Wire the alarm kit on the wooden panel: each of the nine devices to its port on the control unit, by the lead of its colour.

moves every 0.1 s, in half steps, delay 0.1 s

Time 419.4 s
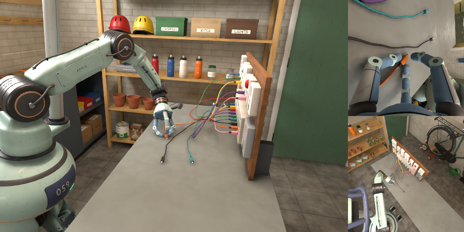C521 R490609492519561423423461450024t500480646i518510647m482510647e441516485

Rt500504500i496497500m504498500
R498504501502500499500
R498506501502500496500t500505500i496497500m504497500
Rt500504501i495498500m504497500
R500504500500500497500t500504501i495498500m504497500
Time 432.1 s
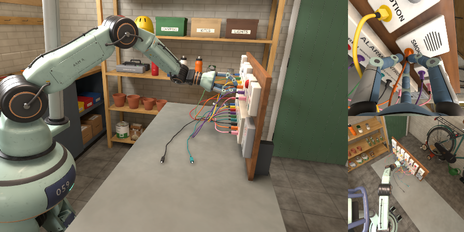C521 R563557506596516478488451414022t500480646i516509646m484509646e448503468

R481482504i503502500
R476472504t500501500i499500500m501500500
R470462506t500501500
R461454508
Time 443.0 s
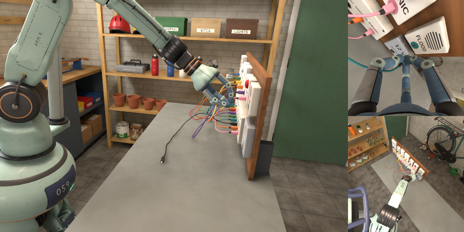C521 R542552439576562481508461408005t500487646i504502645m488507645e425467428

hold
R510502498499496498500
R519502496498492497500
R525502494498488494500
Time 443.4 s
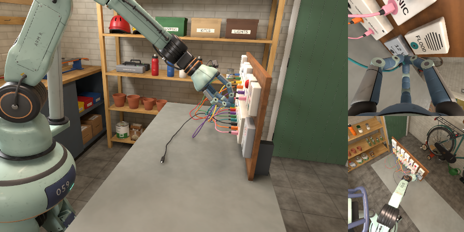C521 R544552439577561482510460409005t500487646i504502645m488507645e427468427

R526502492500488493500
R524502493499490496500
R520502493499494496500
R515502497
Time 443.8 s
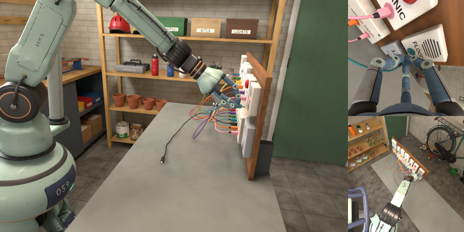C521 R549553437580558487515459410005t500487646i504502645m488507645e429469426

R513500498
R510498498
R508500497
Rt499507496m507494496
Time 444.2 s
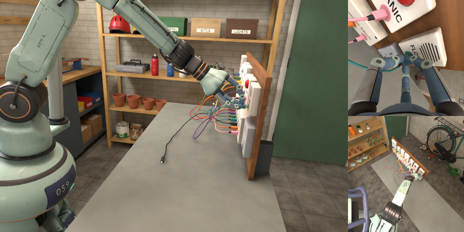C521 R552553437581557488515459410005t500487646i504502645m487506645e430470426

Rt499508496i499499499m508494495
Rt499509496i498498499m509494495
Rt499509496
Rt499510495i497497498m510493494
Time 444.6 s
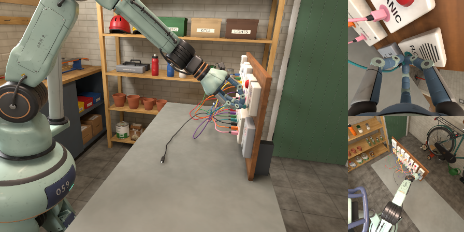C521 R552553437581557488515459410004t500487645i504501645m488506645e431470426

R508502497t499512494i495496497m512492493
R512504496t499512494
R514506495t499512494
R515508494t499512494m512492493
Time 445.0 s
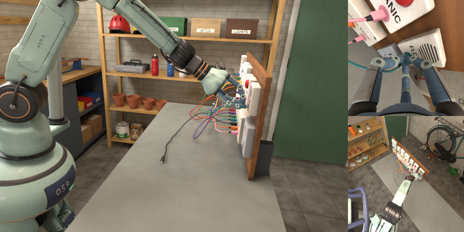C521 R552552437581557488515459410004t500487645i503501644m488506644e431471426

R514508495
hold
hold
hold
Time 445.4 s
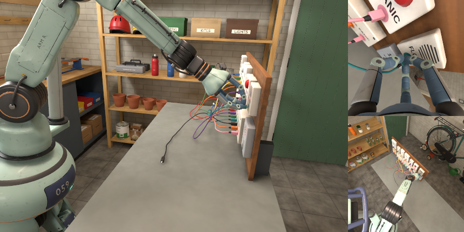C521 R553553437581557488515459410004t500487645i503501644m488506644e432471426

R505508497498502494500t499506497i498499499m507496497
R499510498496504483500t500501500i499500500m501500500
R493510500494504475500t500498500i502501500m498501500
R488510501494504470500t500496500i503502500m497501500
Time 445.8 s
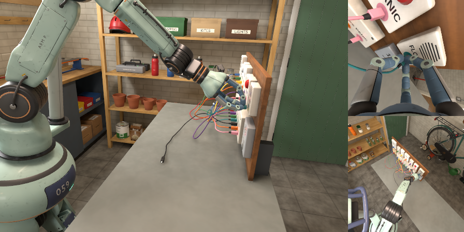C521 R552554436587548485509455411006t500486646i504501645m487507645e432471427

R483510504494504467500
R480512507493506466500
R480512507493506466500m501499500
R482510505494504470500t500502500m502498500
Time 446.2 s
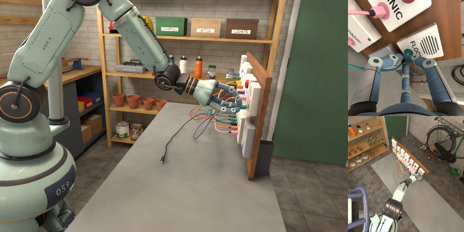C521 R549555437595524479494451413012t500483646i507503645m485507645e436474431

R490506502496502481500
R496504501t500501500i506504500m501500500
Rt500499501i507505501m499501501
Ri507505501m498502501
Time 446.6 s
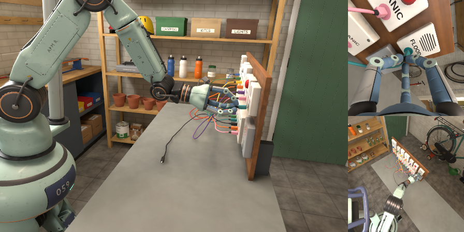C521 R547556437596516478489450414012t500484646i511505645m487506645e439476432

Rt500498501i505504502
Rm498502501
hold
hold
R500502500t500505500i496498500m504498500
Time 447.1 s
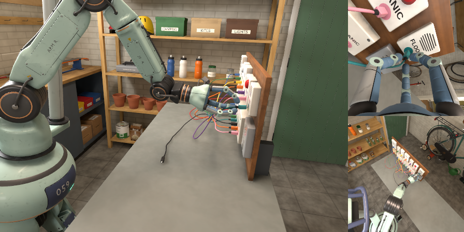C521 R547556437596516478489450414019t500482647i515509647m484509646e439476432

R500506500
R500506500t500505500i495497500m504498500
R500504500t500505500i495497500m504498500
Rt500505500i495497500m504498500
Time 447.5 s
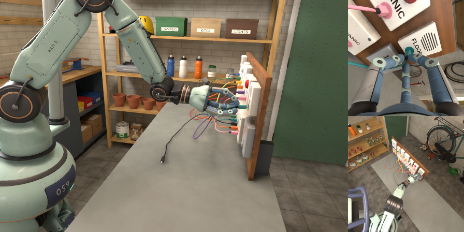C521 R547557437596516478489450414009t500488647i511506647m488506646e440477432

Rt500505500i495497500m504498500
Rt500502499i494497499m504498500
Rt500500499i499499499m504498500
Rm504498500
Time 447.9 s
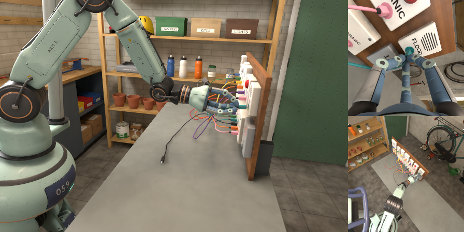C521 R547557438596516478489450414004t500489647i509505648m492504647e439477433

Rt500508497i491495495m506497496
Rt500517491i479488486m517490487
Rt500521488i474485481m522487482
Rt500521487i473484479m523486481
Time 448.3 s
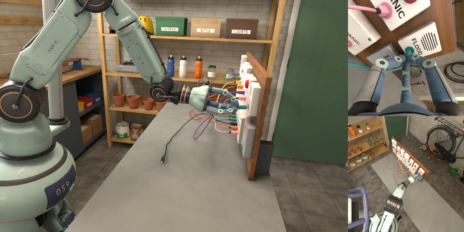C521 R547557437596516478489450414001t500491646i508505647m493504646e440477433

R502502499t500524485i469482474m527484476
R503502498t500526483i467480471m530482473
R505500497
R509500496
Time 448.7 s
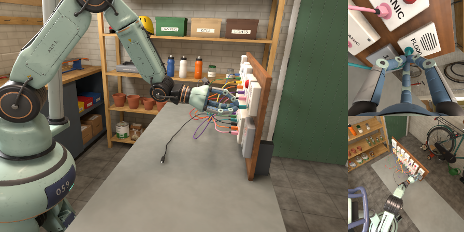C521 R547556437596515478488450414001t500492646i508505647m494505646e439477432

R512502496m529482473
R517504496
R521504495
R523504494
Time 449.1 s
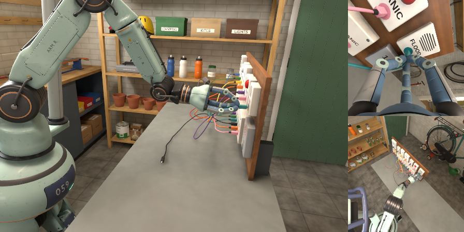C521 R548556437596515478488450414001t500492646i508505647m494504646e440477432

R524506493
hold
R517506496
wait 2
R512506496t500522485i470483475m526484477
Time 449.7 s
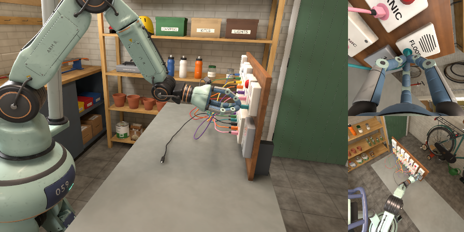C521 R549556437596515478488450414000t500492646i508505647m494504646e440478432

R509506496t500509493i485491488m512492489
R506506498t500493499i503501497m495502498
R502506499t500488501i510505500m488506501
R496502501t500487502i511506501m487507502
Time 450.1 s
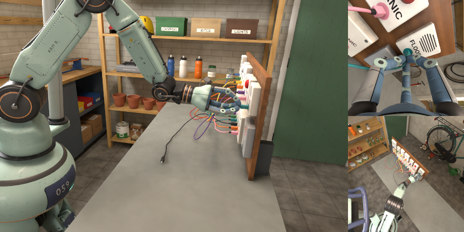C521 R549556437596515478489450414008t500487645i511506645m491506644e440477432

R488494504i511506502
R482482505t500497500i504503501m496502501
R476472504i500501500
R469460507t500501500i498499500m501499500
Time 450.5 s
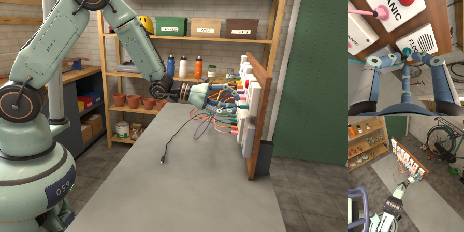C521 R545553438596516478489450414027t500479646i519511647m481511647e436474432

R461452510500502497500
R449456514511512488500
R442468519524524476500
R442494521530532469500
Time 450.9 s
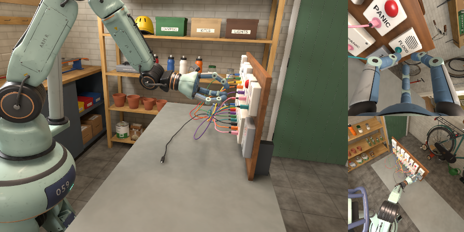C521 R534544440595509471477460411025t500479647i518510647m482510646e428470433

R444520522532534465500
R450534523532536463500
R456536521534536464500
R458540520534538464500
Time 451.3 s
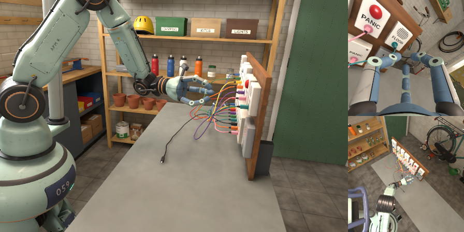C521 R523549444585497448448492415025t500479647i518510647m482510646e435478447

R462538519534536464500
R467538519534536464500
R467538516534536464500
R469538515532536465500
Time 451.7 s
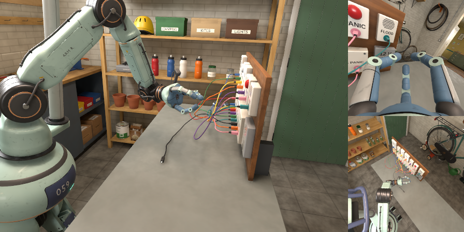C521 R514557447567493426430529434025t500479647i518510647m482510646e441489460

R470538513532536465500
R472538515532536465500
R472538515534534464500
R472538512534534464500
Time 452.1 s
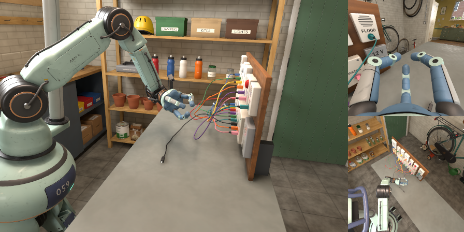C521 R507566450543499410429561465025t500479647i518510647m482510646e445498467

R472536512535536466500
R474536511533534467500
R472538510533534467500
R472540510535536466500
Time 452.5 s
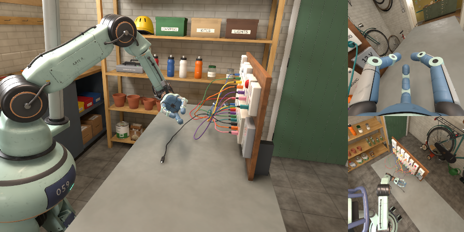C521 R500575452520515403443582501025t500479647i518510647m482510646e447503469

R474542511534536464500
R474546511534534464500
R474548508535534466500
R476552507535534466500
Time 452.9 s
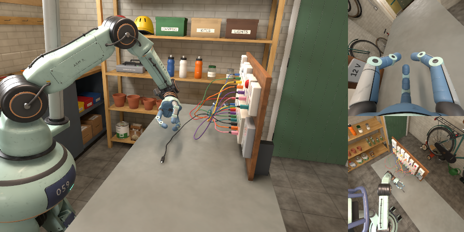C521 R494585455502537407471589535025t500479647i518510647m482510646e448503468

R477556506533534467500
R485556503530532469500
R493554500526526474500
R497546500519516485500
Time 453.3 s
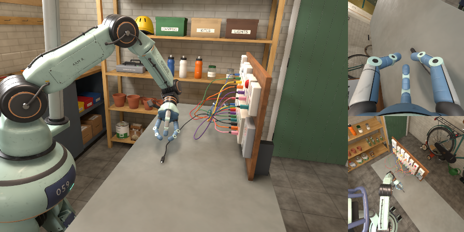C521 R490598456493558419502582558025t500479647i518510647m482510646e449502465

R500534500510508493500
R502518499
R500506500
hold
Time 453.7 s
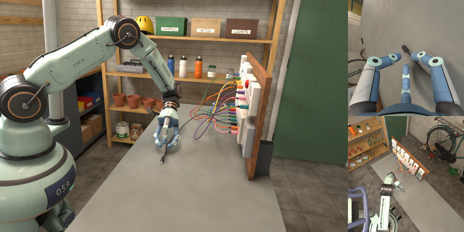C521 R490603456491561421507579561025t500479647i518510647m482510646e451503465

hold
hold
R499500491
R497502482
R499504474500502500500
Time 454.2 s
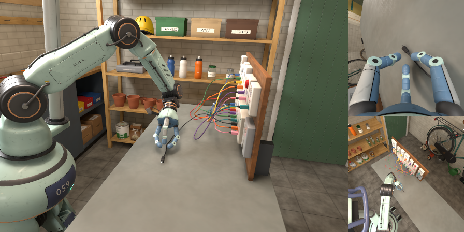C521 R490603454491561421506579561025t500479647i518510647m482510646e451503464

R498504470
R496506463500502500500
R495512462502504499500
R498518472
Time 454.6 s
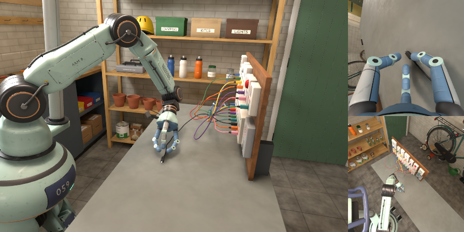C521 R489605447490562422508579561025t500479647i518510647m482510646e452501460

R497520482500502500500
R499520491
R499516496
hold
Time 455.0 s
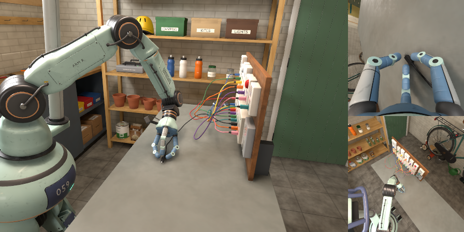C521 R489609444489562422509579561025t500479647i518510647m482510646e453503460

R500502500
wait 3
R502502499
R503504498
hold
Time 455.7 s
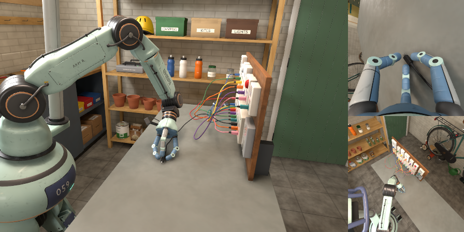C521 R489610444489562422509579561024t500479647i518509647m483509646e454503460

Rm499501501
Rm499502501
Ri500502500
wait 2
Rt500505500i496499501m504499501
R500502497
R500504497t500505500i495499500m504498500
Rt500505500i494498500m505498500
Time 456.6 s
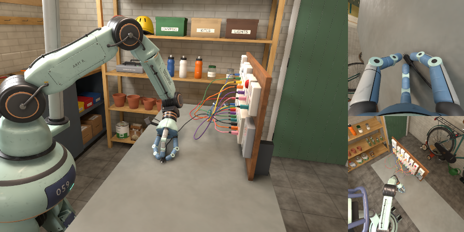C521 R489610444489562422509579561017t500483647i515508647m486508647e454504459

Rt500505500i494498500m505498500
R500500500t500505500i495498500m505498500
Rt500505500i500501499m501501499
Rt500505500i500501499
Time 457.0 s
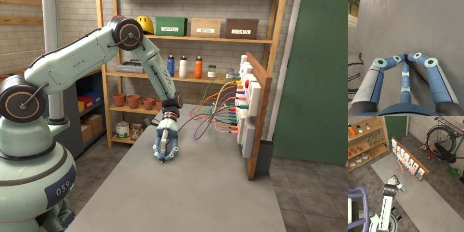C521 R489610444489562422509579561009t500489647i513506648m488506648e454504459

Rt500505500
Rt500501499i495499498m505498498
Rt500503497i491496496m509496496
Rt500506496i487493494m513493494
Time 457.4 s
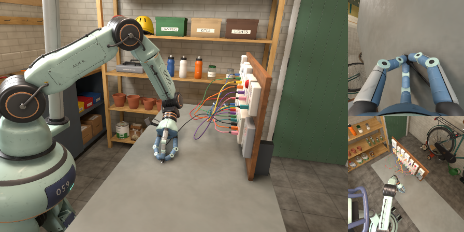C521 R489610444489562422509579561007t500493647i513507647m488506647e454504459

Rt500507496i486493493m513494493
R500502500t500505497i487495493
R500504500
R500504500
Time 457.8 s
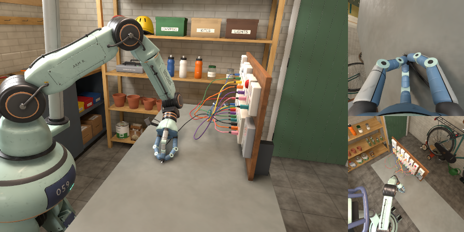C521 R489611444489562422509579561004t500495645i512504647m489504646e454504460

hold
hold
hold
hold
Ri487497494m513496494
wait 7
R499498498
R499494498t500504498i486498493m514496493
R500488500
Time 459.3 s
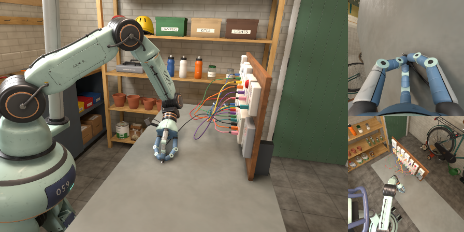C521 R489610444489562422509579561004t500495645i512505647m489504646e454504459

R500482500
R500480500
R500480500
R500488500
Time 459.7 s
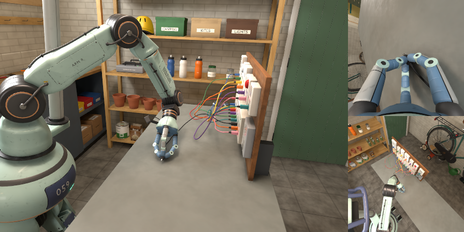C521 R489607444489562422509579561004t500495645i512505646m489504646e453501458

hold
Rt500503499
hold
R502498499m515497493
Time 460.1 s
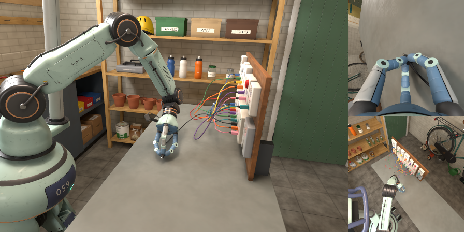C521 R489606444489562422509579561004t500495645i512505646m489504646e452501458

R507488500500496500500
R513476498500490500500
R519464496500478500500
R527458496500466500500m515496492
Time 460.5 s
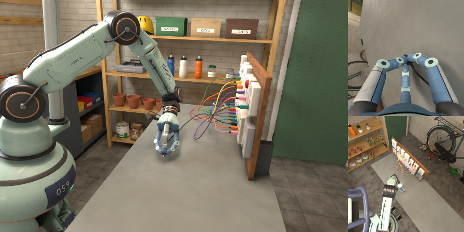C521 R491602443494562422505579562004t500495645i512505647m489505647e450497457

R535460495500458500500
R543464495500454500500
R544470493500454500500
R544476493500454500500
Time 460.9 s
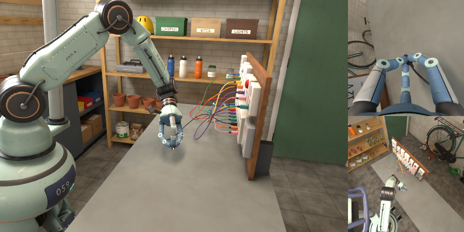C521 R500593442519562424485579560004t500495645i512505647m489505646e444488454

R544482493500454500500t500502499
R546486492500454500500
R545488491500454500500i485497493
R548488491502452499500
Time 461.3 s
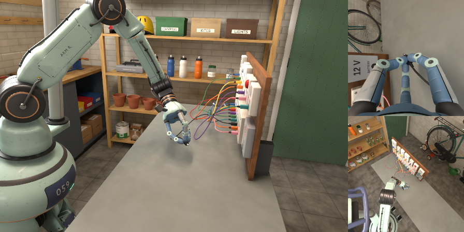C521 R511590441544562435465579551004t500495645i512505647m489505646e441482448

R548490491502452499500
R548492488500452500500
R551492489500454500500
R554494489502454499500
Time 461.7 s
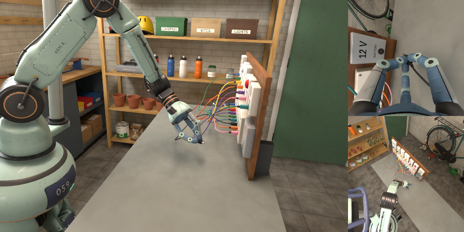C521 R522587439564562454450579535004t500495645i512505647m489505646e439478440

R557496487502454499500
R560498485500454500500
R557502484500464500500
R553504485502476499500
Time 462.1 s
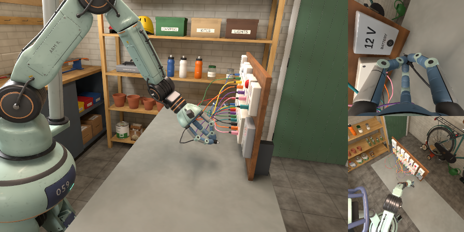C521 R535587437576562478441579517004t500495645i512505647m489505646e441478432

R544504489502488499500t500501499
R531504493m516496492
R515502497
hold
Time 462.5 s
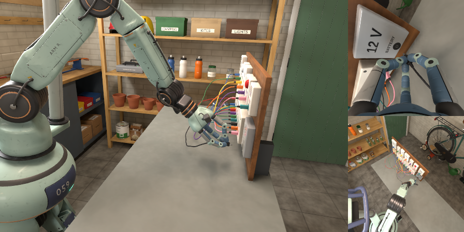C521 R543588435577561484440579512004t500495645i512505647m489505646e444481430

hold
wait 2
Rt500501500
R504500499
R513500498499500498500
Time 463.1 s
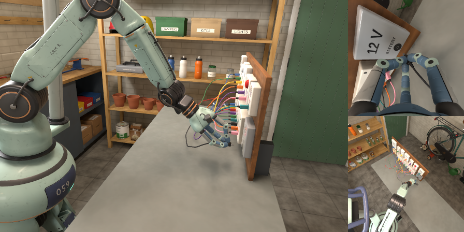C521 R544588435577561484440579512004t500494645i512505647m489505646e445481430

R520500498499500496500
R522500497499502496500
R522502497499502496500
R519502496
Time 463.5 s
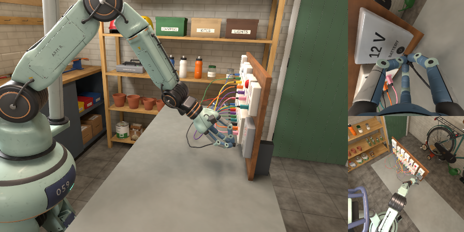C521 R548588435579559483442581512004t500495645i512505647m489505646e447483430

R515500497
R512498496
R510500498
R509500499
